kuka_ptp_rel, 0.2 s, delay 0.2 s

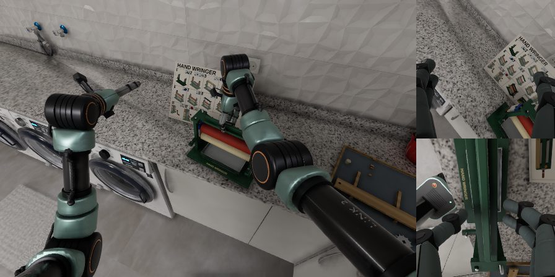R joints 60 -16 43 -8 -104 45, 664 -75 234, 1 0 -100, 85 -53 1, 47, tips 0 -33 146, 12 31 147, -12 31 147. L joints 22 11 122 4 -83 126, 634 288 384, 87 7 -49, 29 -87 40, 126, tips 0 75 145, 12 -74 147, -12 -74 147. Torso joints 898. Base. Head 0 49. Camera 134 1 757, 66 0 -75, 0 -100 0

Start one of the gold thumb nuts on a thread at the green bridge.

R: PTP_REL {A1 -1.09, A2 4.70, A3 2.62, A4 1.50, A5 -0.61, A6 -9.18}
R: GRIP(47.0)
L: PTP_REL {A1 -0.03, A2 0.19, A3 -0.03, A4 0.16, A5 0.06, A6 0.12}
